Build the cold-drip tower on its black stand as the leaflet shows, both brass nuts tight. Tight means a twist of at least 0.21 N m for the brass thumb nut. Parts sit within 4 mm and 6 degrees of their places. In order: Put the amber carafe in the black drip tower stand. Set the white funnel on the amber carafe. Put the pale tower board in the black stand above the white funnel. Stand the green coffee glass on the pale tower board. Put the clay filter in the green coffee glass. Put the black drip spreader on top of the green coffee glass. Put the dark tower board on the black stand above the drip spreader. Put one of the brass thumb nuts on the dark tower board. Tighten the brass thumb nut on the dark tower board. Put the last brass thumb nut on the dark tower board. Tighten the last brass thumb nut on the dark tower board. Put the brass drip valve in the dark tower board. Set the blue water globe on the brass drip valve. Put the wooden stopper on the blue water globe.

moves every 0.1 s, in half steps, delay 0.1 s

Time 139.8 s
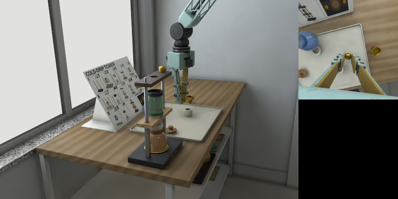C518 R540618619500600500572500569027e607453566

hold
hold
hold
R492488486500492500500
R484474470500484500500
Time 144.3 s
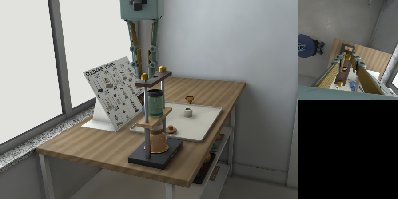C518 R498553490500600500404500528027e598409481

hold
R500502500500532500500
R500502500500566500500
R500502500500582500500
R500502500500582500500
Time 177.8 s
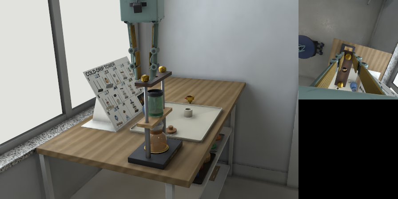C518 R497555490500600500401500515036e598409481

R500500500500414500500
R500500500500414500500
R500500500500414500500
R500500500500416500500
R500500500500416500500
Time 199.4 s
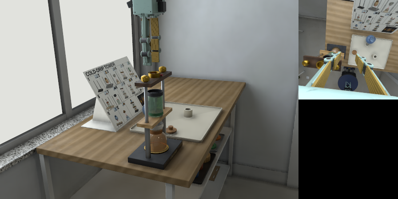C518 R503555546501600498542501591064e600415514

R493566599
R495568598504500502500
R494568596
R494568596
R493570594
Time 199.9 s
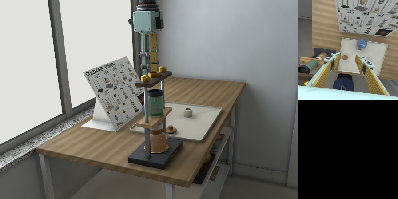C518 R502572571501600499542501591064e595432529

R493574591
R494578589
R494582581
R496584569
R497576544
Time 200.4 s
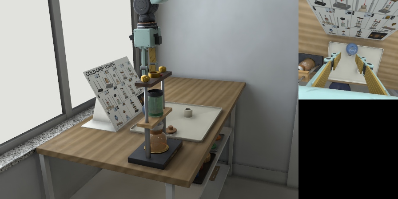C518 R501590592502600498542501591064e592449541

R498558523
R498530508
R498512504
hold
hold
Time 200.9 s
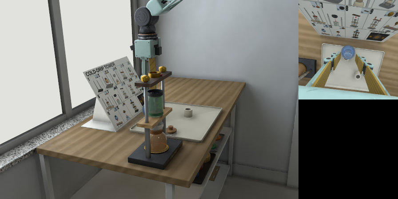C518 R500600596500600500542500591064e591459546

R500512500
R500524500
R499536498
R499536498
R502532499
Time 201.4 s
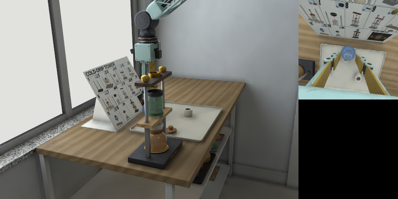C518 R500605596500600500542500591064e590462546

R501526502
R500514500
hold
hold
hold
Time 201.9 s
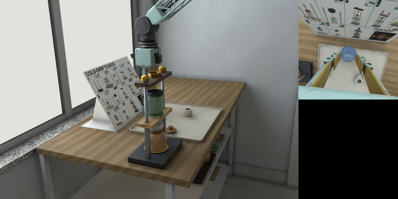C518 R500609596500600500542500591064e589465546

R500500500500500500476
hold
hold
hold
hold
hold
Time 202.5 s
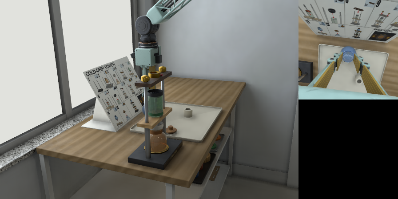C518 R500609596500600500542500591047e589465546

R500498500
R500482500
R500464500500500500490
R500450500
R500452500
R500470500
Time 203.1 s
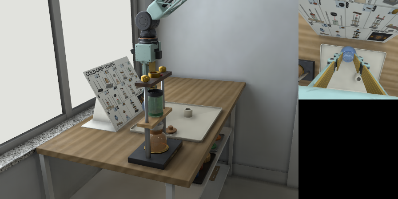C518 R500602596500600500542500591047e590459545

R500486500
hold
hold
hold
hold
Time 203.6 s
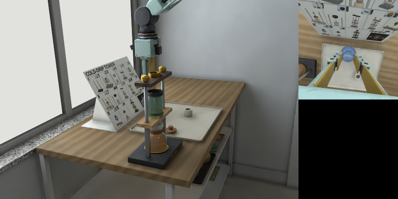C518 R500599596500600500542500591047e591458545

R500484488
R500466474
R500440455
R501424441
R500414432
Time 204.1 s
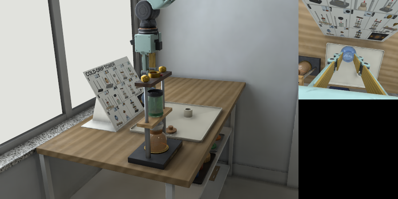C518 R500589588499600501542500591047e592447540

R500412432
R500412432
R499410430
R501410429
R499412430
